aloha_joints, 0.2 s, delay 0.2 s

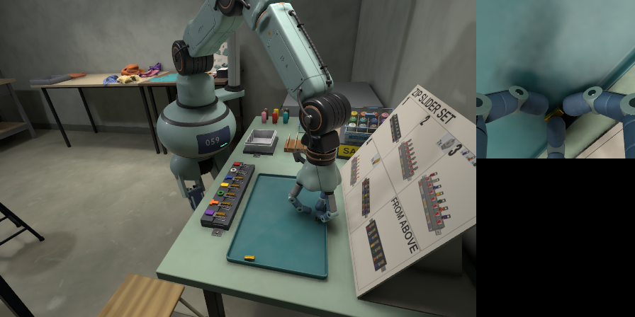R joints 1 52 79 0 41 -47, 577 -11 12, 0 0 -100, 70 72 0, 16, tips 0 -16 133, 14 9 132, -13 8 132. Torso joints 288. Base. Camera 877 -403 433, -75 46 -48, 56 82 -8
[0.016, 0.905, 1.387, -0.004, 0.724, -0.813, 0.11, 0.000, -0.016, 0.133, 0.014, 0.009, 0.132, -0.013, 0.008, 0.132, 0.288, 0.000, 0.000, 0.000]

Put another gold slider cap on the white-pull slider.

[0.048, 0.877, 1.457, 0.002, 0.684, -0.850, 0.12, 0.000, -0.017, 0.133, 0.014, 0.009, 0.132, -0.015, 0.008, 0.133, 0.288, 0.000, 0.000, 0.000]
